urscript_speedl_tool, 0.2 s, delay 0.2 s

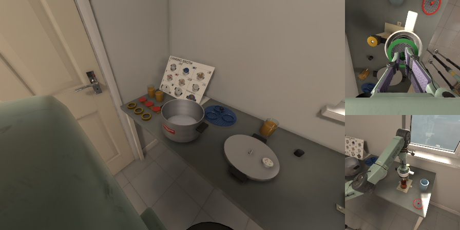R 631 243 41, 0 100 0, -51 0 -86, 11. Base. Camera 547, 0 65 76, 100 0 0

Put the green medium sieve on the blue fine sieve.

speedl(in_tool([-0.003, -0.001, 0.002, 0.00, 0.00, 0.00]), a=5)
rq_move(254)
set_base([0.000, 0.000, 0.00])
